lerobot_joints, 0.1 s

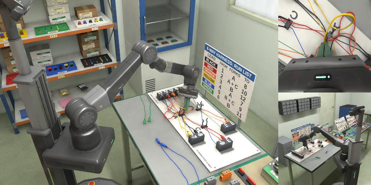R joints -50 71 47 -9 79 -25, 537 422 52, -7 -31 -95, -98 21 0, 2. Torso joints 503. Base. Camera 559 -887 1054, -19 80 -56, 98 21 -4
{"j1.pos": -50.3, "j2.pos": 71.2, "j3.pos": 46.8, "j4.pos": -8.7, "j5.pos": 78.6, "j6.pos": -24.8, "grip.pos": 2, "t1.pos": 503.0, "forward.pos": 0.0, "left.pos": 0.0, "turn_left.pos": 0.0}

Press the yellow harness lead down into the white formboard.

{"j1.pos": -50.3, "j2.pos": 71.2, "j3.pos": 46.8, "j4.pos": -8.7, "j5.pos": 78.7, "j6.pos": -24.8, "grip.pos": 0, "t1.pos": 503.0, "forward.pos": 0.0, "left.pos": 0.0, "turn_left.pos": 0.0}
